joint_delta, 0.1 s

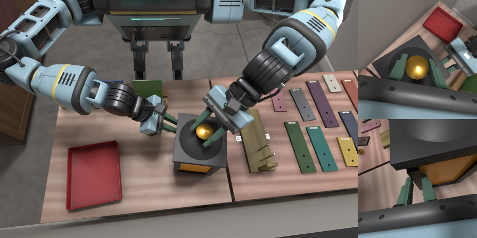R joints 129 28 -97 103 -81 37 -9, 527 55 879, 13 73 -67, 98 -18 0, 19. L joints -23 139 67 98 120 -46 -9, 600 111 1001, 35 -56 -75, -84 -54 1, 42. Torso joints 290. Base. Camera 765 15 1474, -41 8 -91, 7 100 5

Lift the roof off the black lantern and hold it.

R498498497498495498501481 L501501502496503497498490
